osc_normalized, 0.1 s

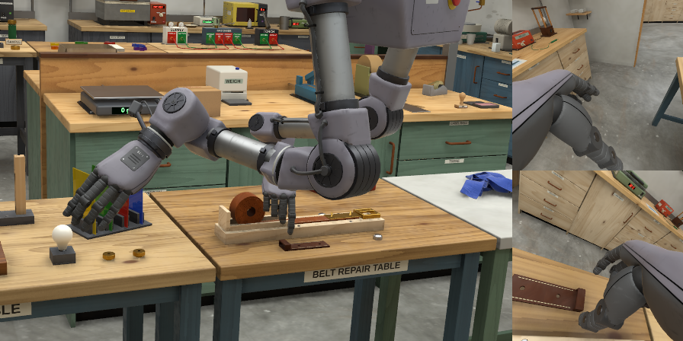R 337 -205 63, -3 0 -100, -65 76 2, 43, tips 15 7 124, 24 86 126, 5 44 74, -11 40 66, -27 37 59. L 328 413 248, 48 9 -87, 17 -98 0, 96, tips 15 12 123, 26 -105 124, 5 -106 125, -16 -106 122, -40 -102 103. Base. Camera -664 1326 682, 56 -79 -26, -80 -59 6

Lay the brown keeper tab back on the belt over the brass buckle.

[-0.004, 0.002, -0.014, -0.002, 0.006, 0.032, 0.10, 0.000, 0.000, 0.000, 0.000, 0.000, 0.000, 0.000, 0.000, 0.000, 0.000, 0.000, 0.000, 0.000, 0.000, 0.000, 0.000, 0.000, 0.000, 0.000, 0.000, 0.000, -1.00, 0.000, 0.000, 0.000, 0.000, 0.000, 0.000, 0.000, 0.000, 0.000, 0.000, 0.000, 0.000, 0.000, 0.000, 0.000, 0.000, 0.000, 0.000]
